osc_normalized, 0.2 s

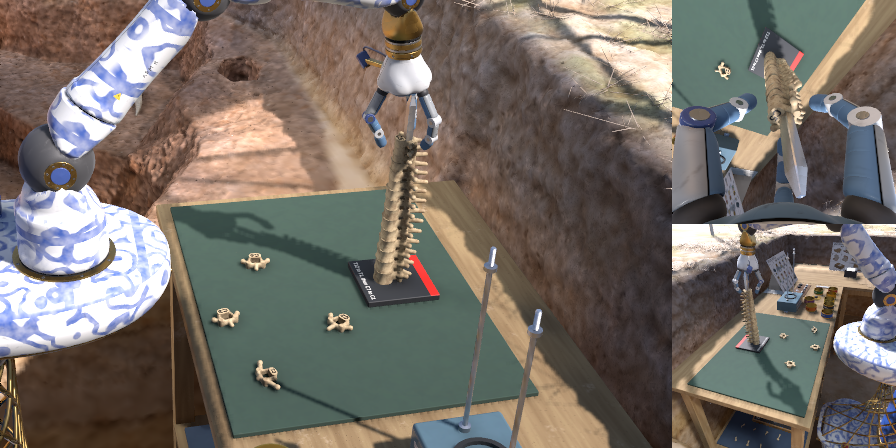R 634 46 313, 13 0 -99, 99 2 13, 67, tips 0 -43 146, 35 20 146, -35 20 146. Base. Camera 47 -1475 1110, 25 82 -52, 96 -26 6

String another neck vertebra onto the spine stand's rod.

[-0.072, 0.002, 0.073, 0.000, 0.000, 0.000, 0.05, 0.000, 0.000, 0.000, 0.000, 0.000, 0.000, 0.000, 0.000, 0.000, 0.000, 0.000, 0.000]
